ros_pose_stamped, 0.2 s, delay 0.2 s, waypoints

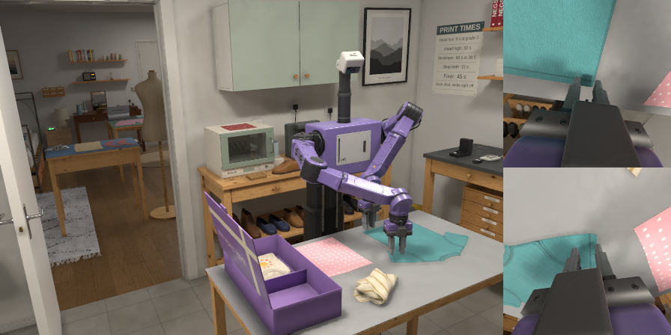R 547 -115 40, 0 0 -100, -40 -92 0, 30. L 313 -52 40, 0 1 -100, 2 -100 -1, 26. Base. Camera 1583 -1155 786, -88 38 -27, 41 91 -5
right_pose: {position: {x: 0.5468, y: -0.1152, z: 0.0399}, orientation: {x: 0.979, y: -0.204, z: 0.000, w: 0.000}}
right_gripper: {position: 0.0300}
left_pose: {position: {x: 0.3126, y: -0.0523, z: 0.0403}, orientation: {x: -1.000, y: -0.012, z: 0.000, w: 0.003}}
left_gripper: {position: 0.0260}
base: {forward: 0.0000, left: 0.0000, turn_left: 0.000}

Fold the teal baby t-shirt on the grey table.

right_pose: {position: {x: 0.5486, y: -0.1160, z: 0.0139}, orientation: {x: 0.973, y: -0.230, z: 0.000, w: 0.000}}
left_pose: {position: {x: 0.3108, y: -0.0515, z: 0.0163}, orientation: {x: -1.000, y: -0.012, z: 0.001, w: 0.001}}
base: {forward: 0.0002, left: 0.0000, turn_left: 0.000}
